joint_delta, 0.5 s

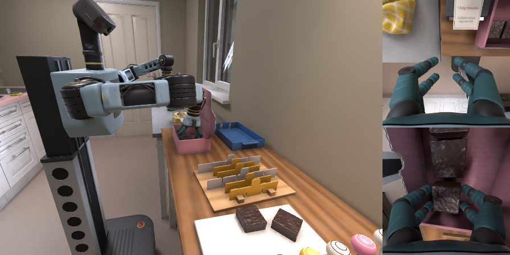R joints 97 14 -105 88 106 -80 70, 427 -4 49, -16 -1 -99, 99 0 -16, 51, tips 19 -33 131, 19 34 131, -19 34 131, -19 -33 131. L joints 112 81 -90 126 -74 105 -42, 357 305 201, 0 0 -100, 0 -100 0, 28, tips 19 22 131, 19 -22 131, -19 -22 131, -19 22 131. Torso joints 663. Base. Camera 263 -785 420, 21 91 -35, 98 -22 1

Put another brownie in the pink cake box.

R481495481495483526499485t500502500i500497500m500497500r500503499 Lt500500500i500500500m500500500r500500500 B500500500
